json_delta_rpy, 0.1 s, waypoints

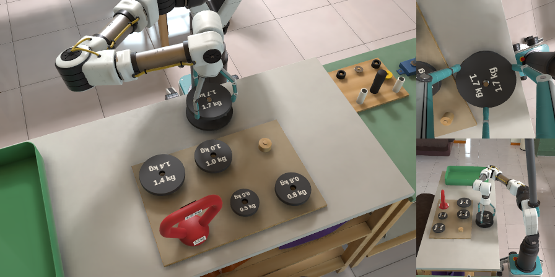R 399 -149 73, 0 0 -100, -65 76 0, 136, tips 0 -73 199, 64 38 200, -65 38 200. Base. Camera 1212 -444 1112, -53 19 -82, 35 94 -1

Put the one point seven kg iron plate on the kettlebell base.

{"arm": {"position": {"x": -0.4, "y": 0.6, "z": -25.2}, "rotation": {"roll": -0.1, "pitch": 0.0, "yaw": 0.1}, "grip": 0.69, "thumb": {"thumb_x": 0.0, "thumb_y": 44.9, "thumb_z": -1.9}, "index": {"index_x": -58.2, "index_y": -34.7, "index_z": -7.2}, "middle": {"middle_x": 58.5, "middle_y": -35.2, "middle_z": -7.1}}, "base": {"forward": 0.0, "left": -0.4, "turn_left": 0.0}}
